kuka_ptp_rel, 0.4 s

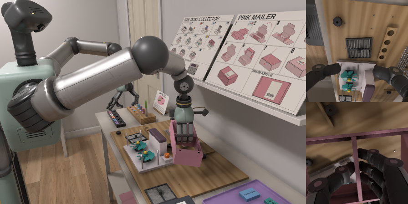R joints 117 25 -122 90 -69 24 -94, 584 -164 147, 0 1 -100, -39 -92 -1, 0, tips 0 -10 144, 23 7 147, 0 7 147, -23 8 146. L joints 124 59 -118 117 -71 23 -31, 471 255 174, 0 -24 -97, 100 -1 0, 47, tips 0 33 129, 23 -102 129, 0 -31 131, -23 -100 131. Torso joints 662. Base. Camera 145 -936 614, 35 88 -32, 92 -39 -4

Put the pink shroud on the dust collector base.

R: PTP_REL {A1 3.17, A2 -0.62, A3 3.82, A4 6.59, A5 -1.59, A6 0.46, A7 2.14}
L: GRIP(46.2)
